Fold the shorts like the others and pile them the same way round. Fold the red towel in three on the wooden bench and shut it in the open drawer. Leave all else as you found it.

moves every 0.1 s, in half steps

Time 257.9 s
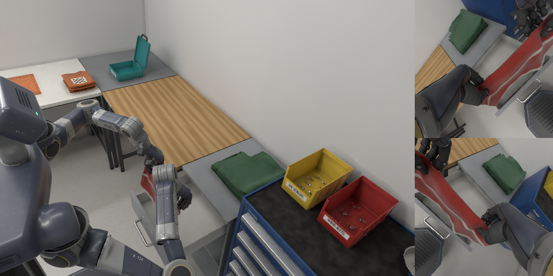C539 R485720419479597484565526572007t518540622i523562625m505562625r487558622l472558609e495689335 L458720460478597487408475470003t518456621i517437626m503440624r488444622l473443609e384680507

hold
R504508505 L504508505
R511518509 L511518509
R513526510502500499500 L512526511
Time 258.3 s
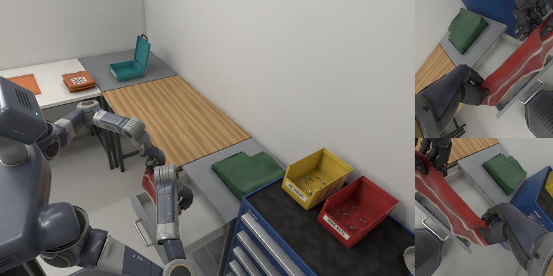C539 R487722420479597485565525572007t518540622i523562625m505562625r487558622l472558609e495690335 L459723461477597487408475470003t518456621i517437626m503440624r488444622l473443609e384681506

R512530508 L511530509500500497500
R509532508 L506532508
R505536506 L504536505
R503544503502500499500 L501542504502498499500
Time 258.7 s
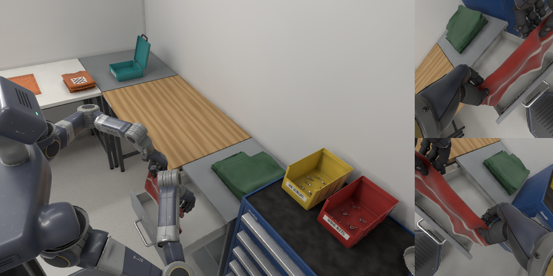C539 R489730422480597485565525572007t518540622i523562625m505562625r487558622l472558609e494694335 L461730463478597488408476470003t518456621i517437626m503440624r488444622l473443609e383686506

R500548500e489522491 L500548503e492520496
R500554500e489522491 L498554501e489522496
R500558500502500499500e485528492 L497558503e488528495
R500560500e485530492 L498558501500500497500e488530492
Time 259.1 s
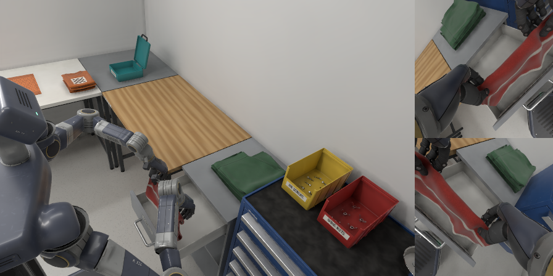C539 R489742422480597486565524572007t518540622i523562625m505562625r487558622l472558609e491700333 L461743463479597488408476469003t518456621i517437626m503440624r488444622l473443609e381691505

R499558498e485528492 L498556501
R499554498e485526492 L497554500
R497550497502500499500e485524494 L496550498502498499500
R497548497e485522492 L496548498
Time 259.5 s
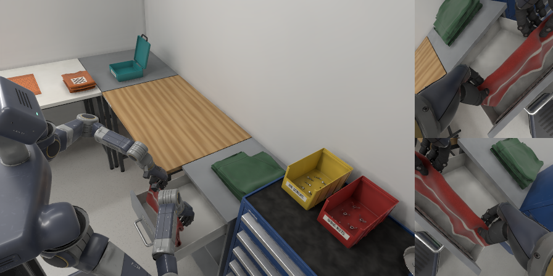C539 R488754422481597486565523573007t518540622i523562625m505562625r487558622l472558609e488705332 L461754463480597488408477469003t518456621i517437626m503440624r488444622l473443609e379697503

R497546497e485520494 L496546498
R497540497502500499500e488516495 L497540500500500497500
R499534498 L499534498
R504528502 L503526503
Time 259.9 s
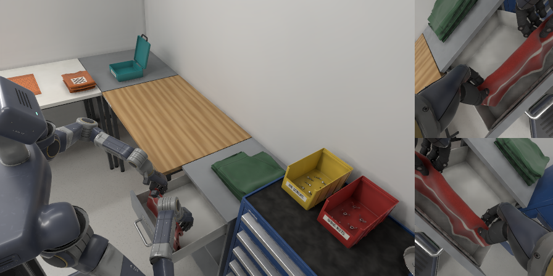C539 R489763422481597487565522573007t518540622i523562625m505562625r487558622l472558609e485709330 L461763463481597488407478469003t518456621i517437626m503440624r488444622l473443609e377701501

R508522504 L508520506
R512516508502500499500 L513516510502498499500
R516512510 L516514510
R520510512 L519512513
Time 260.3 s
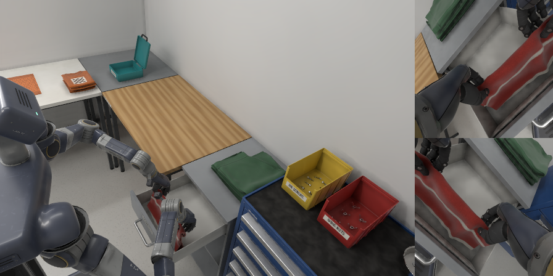C539 R491767424481597488565522573007t518540622i523562625m505562625r487558622l472558609e484711332 L464766465482598488408479468003t518456621i517437626m503440624r488444622l473443609e379703500

R522510513502500499500 L520510515
R523512515 L521512516500500497500
R523516515 L524514516
R524518516502502499500 L524516516
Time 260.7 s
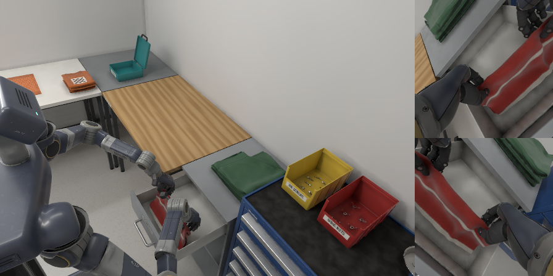C539 R497770428482598488565521573007t518540622i523562625m505562625r487558622l472558609e485711335 L470770469482598488407480469003t518456621i517437626m503440624r488444622l473443609e382704499

R526520515e505496519 L523520518l500501500e520500496
R524522514502500499500 L521522516e519500495
R524522514 L521522516503498497500e518504493
R522524513500500497500 L520526515
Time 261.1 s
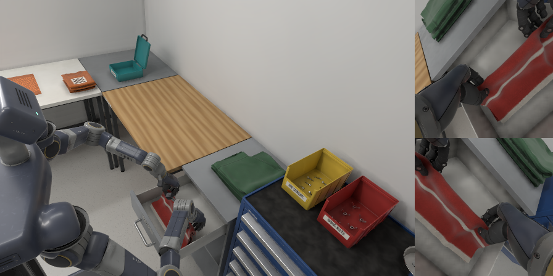C539 R503775432482598489565520573007t518541622i523562625m505562625r487558622l472558609e486710339 L475775473483598489407480468003t518456621i517437626m503440624r488444622l473444609e386704498

R517526512 L519528513500500497500
R516530510503500497500 L516528513
R515530508 L515528511
R512528508 L512528508502498499500
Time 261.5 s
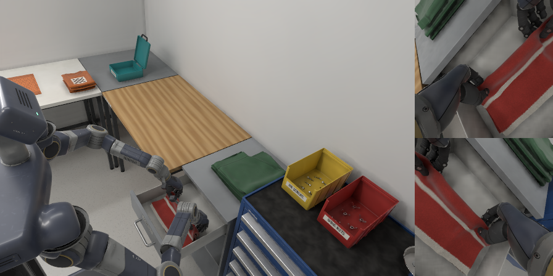C539 R506782434484598490565519573007t518541622i523563625m505562625r487558622l472558609e485712343 L479782475484598489407481468003t518456621i517437626m503440624r488444622l473444609e389707495

R511526507 L509526508
R508524504502500499500 L507524505
R504520502 L504520505500500497500
R503516500 L503516503
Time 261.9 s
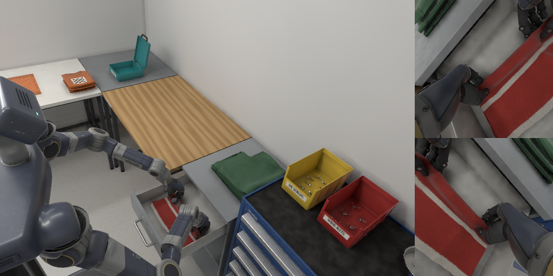C539 R508787435484598490565518574007t518541622i523563625m505562625r487558622l472558609e484714345 L481787476485598489407482468003t518456621i517437626m503440624r488444622l473444609e390709493

R501512502 L501512502
R500508500 L500506500
R499502498502500499500
hold
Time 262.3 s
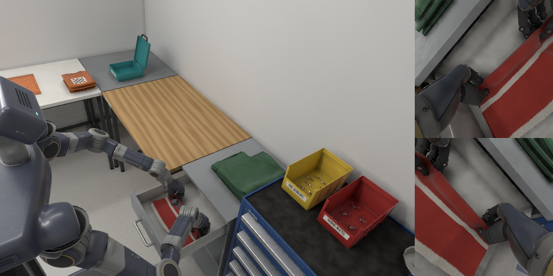C539 R508788436484598491565517574006t518541622i523563625m505562625r487558622l472558609e483714346 L481788477485598489407482468003t518456621i517437626m503440624r488444622l473444609e391710493

hold
R502498499505502493500t502531483i497478492m500489496 L498500501504498492500t502472485i503526490m501509496e494500502
R502498499509502489500t501527486i497481493m500490496 L500500500506498485500t502476488i503524492m501508497
R500498500509500492500t500520491i498484495m500492497r500498499 L500498500505498488500t500483493i504519494m501506498r500500499l500498500
